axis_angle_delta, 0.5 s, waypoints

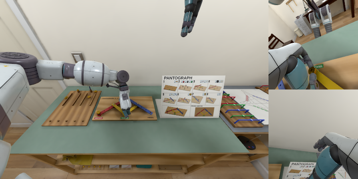R 689 -14 528, 0 0 -100, 99 -11 0, 119, tips 21 -14 152, 30 130 154, 6 130 155. L 550 224 39, 2 0 -100, 77 64 1, 8, tips 24 -37 132, 26 -76 135, 9 -54 83. Base. Camera 210 30 569, 73 27 -63, 35 -94 0

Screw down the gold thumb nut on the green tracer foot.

right position: 0.1 0.0 0.0; rotation: 0.55 -0.37 0.75 0.2; thumb: 0.0 0.0 0.0; index: 0.0 0.0 0.0; middle: 0.0 0.0 0.0
left position: -0.5 0.0 -0.2; rotation: 0.02 0.00 -1.00 61.5; gripper: 0.0; thumb: 0.0 -0.6 -0.2; index: 0.1 0.6 -0.2; middle: 0.0 -0.2 -0.4
base: 0.0 0.0 0.0
